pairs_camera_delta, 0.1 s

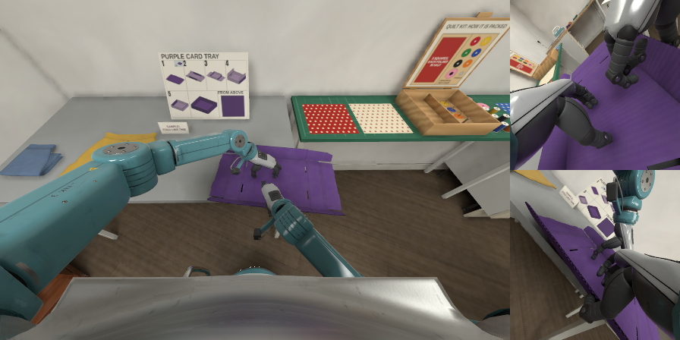R 43 112 613, -5 39 92, -22 -90 37, 26, tips 16 18 106, 16 76 107, 6 43 74. L 39 22 687, 0 56 83, -100 7 -5, 63, tips 14 -8 124, 21 -87 126, 4 -86 125. Base. Head 0 55. Camera 600, 0 -57 -82

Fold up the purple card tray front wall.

R: position x=-1 y=-2 z=-1 rotation rx=+0.2 ry=+0.0 rz=+0.1 grip=-3 thumb thumb_x=-1 thumb_y=+3 thumb_z=-2 index index_x=-1 index_y=+0 index_z=+0 middle middle_x=-1 middle_y=+0 middle_z=+0 | L: position x=-1 y=+8 z=+4 rotation rx=-0.6 ry=+0.3 rz=-0.4 grip=-3 thumb thumb_x=+10 thumb_y=-3 thumb_z=+1 index index_x=+1 index_y=+1 index_z=+0 middle middle_x=+0 middle_y=+0 middle_z=+0 | base forward=+0 left=+0 turn_left=+0.0
